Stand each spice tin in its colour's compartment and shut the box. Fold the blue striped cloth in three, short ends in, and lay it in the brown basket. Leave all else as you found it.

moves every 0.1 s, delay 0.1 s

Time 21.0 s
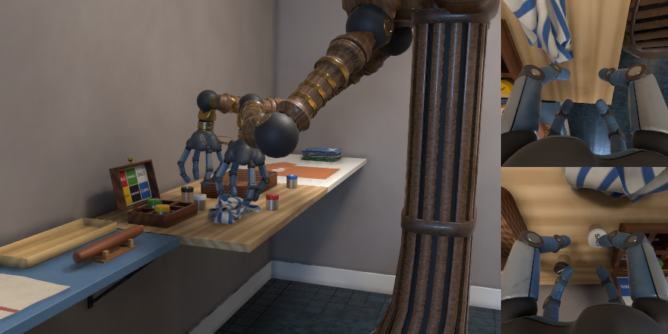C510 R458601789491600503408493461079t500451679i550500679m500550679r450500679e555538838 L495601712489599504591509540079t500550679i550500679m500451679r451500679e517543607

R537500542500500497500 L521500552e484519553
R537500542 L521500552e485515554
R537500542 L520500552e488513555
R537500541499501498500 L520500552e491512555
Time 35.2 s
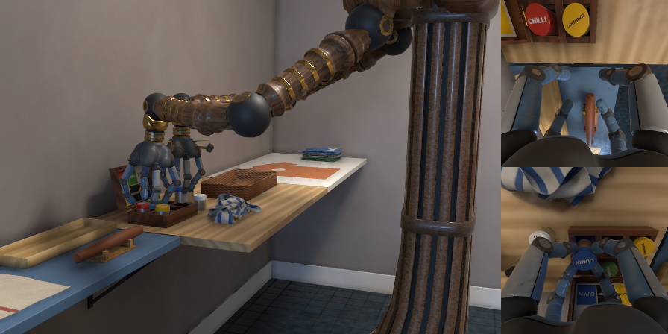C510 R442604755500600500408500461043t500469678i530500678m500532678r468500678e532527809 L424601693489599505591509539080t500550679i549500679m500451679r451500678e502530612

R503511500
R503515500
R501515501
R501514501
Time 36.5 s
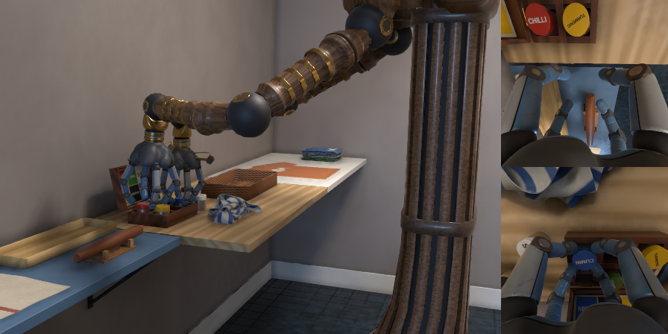C510 R443614755500600500408500461046t500468678i532500678m500533679r466500678e533531806 L424601693489599505591509539080t500550679i549500679m500451679r451500678e502530612

Rt500498500i502500500m500502500r498500500
Rt500494500i507500500m500506500r494500500
Rt500488501i512500500m500511500r489500500
Rt500486501i515500500m500513500r487500500
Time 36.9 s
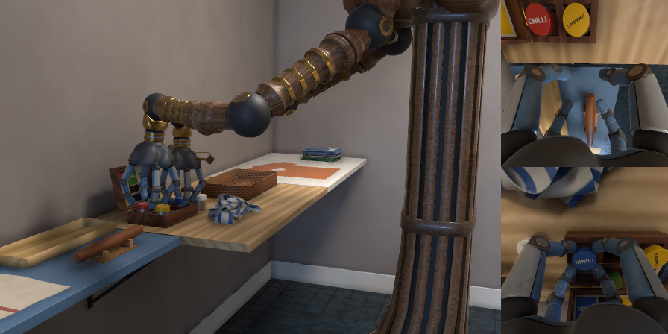C510 R443614755500600500408500461055t500463678i536500678m500538679r462500678e533531806 L424601693489599505591509539080t500550679i549500679m500451679r451500678e502530612

Rm500510500
Rt500495500
hold
hold
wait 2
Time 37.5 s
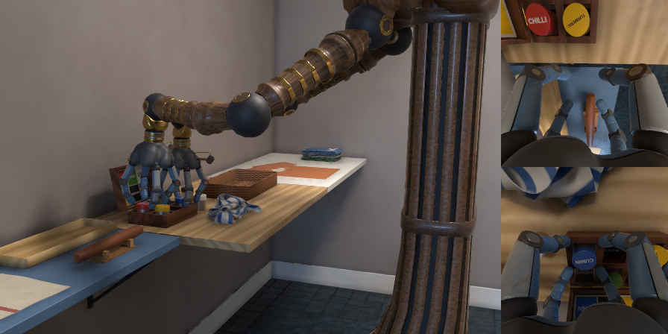C510 R443614755500600500408500461079t500450679i549500678m500549679r451500678e533531806 L424601694489599505591509539080t500550679i549500679m500451679r451500678e502530612

hold
R501496500
R502485500
R503475503 L502498503
R508472517e501492519 L506498513
R513475532e508496530 L511499526
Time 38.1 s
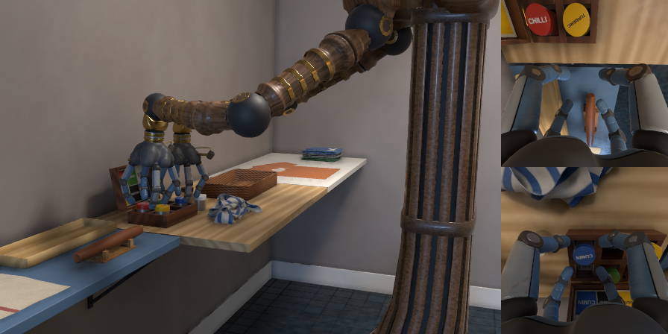C510 R443608755500600500408500461079t500450679i549500678m500549679r451500678e533530808 L424601694489599505591508539080t500550679i549500679m500451679r451500678e502530612

R517485543e515502534 L516499539
R520496548e520506533 L518499546
R521500549e522507532 L519499549500500500500
R521500548e523506530 L520499549
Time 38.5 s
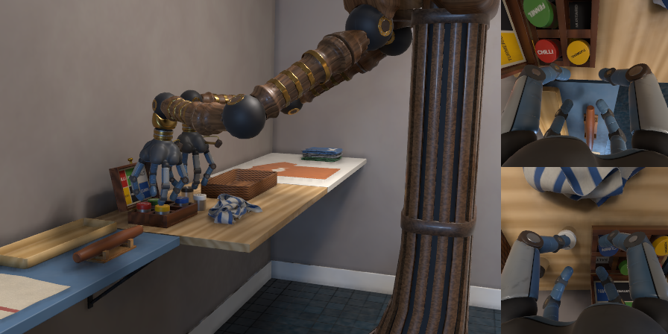C510 R449601771499600500408499461079t500450679i549500678m500549679r451500678e541531824 L430601709489599504591509540080t500550679i549500679m500451679r451500678e498532620

R521500547e523505528 L520500549
R520499547e523504527 L520500549
R520499548e523503525 L520500549
R518499549e522501523 L520499550
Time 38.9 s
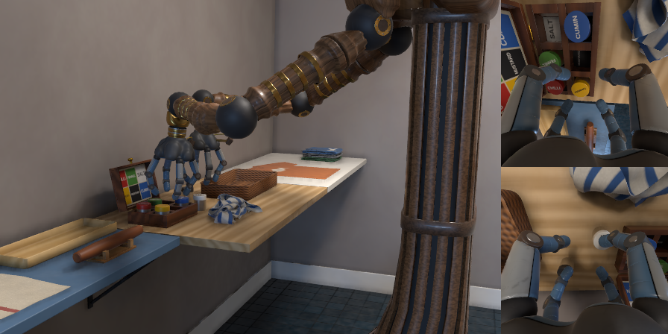C510 R458602792499600500408499461079t500450679i549500678m500549679r451500678e552534838 L438601731489599504591508540080t500550679i549500679m500451679r451500678e493534634

R511499550e517497520 L519499550
R504499550e511494516 L519499549
R494498549e502489511 L519500548
R486498548e493485506 L519501547
